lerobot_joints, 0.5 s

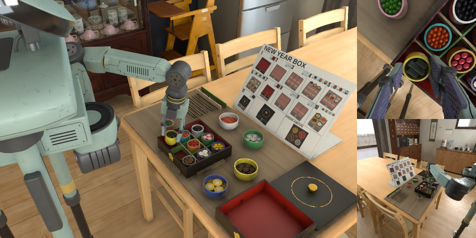R joints -98 106 81 135 72 93 -92, 493 173 802, -11 8 -99, 80 -58 -14, 45. Torso joints 544. Base. Camera 241 -670 1523, 25 76 -60, 94 -34 -3
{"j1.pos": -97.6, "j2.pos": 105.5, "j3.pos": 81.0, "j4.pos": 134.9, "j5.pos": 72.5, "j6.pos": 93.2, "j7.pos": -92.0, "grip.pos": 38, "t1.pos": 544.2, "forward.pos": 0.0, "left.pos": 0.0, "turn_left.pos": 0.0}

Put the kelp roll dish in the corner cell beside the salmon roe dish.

{"j1.pos": -97.0, "j2.pos": 104.0, "j3.pos": 85.5, "j4.pos": 136.0, "j5.pos": 76.8, "j6.pos": 90.9, "j7.pos": -92.9, "grip.pos": 31, "t1.pos": 544.3, "forward.pos": -0.1, "left.pos": 0.0, "turn_left.pos": 0.0}
